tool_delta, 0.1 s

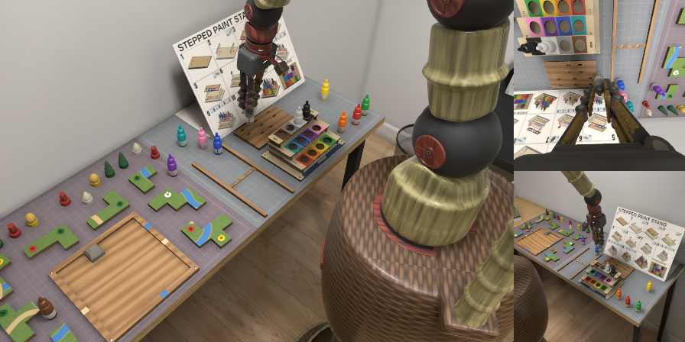R -16 754 983, -12 99 8, -67 -2 -75, 18. Base. Camera 1722, 0 72 69, 100 0 0

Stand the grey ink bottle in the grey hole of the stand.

R538462495495501463497 B500500500
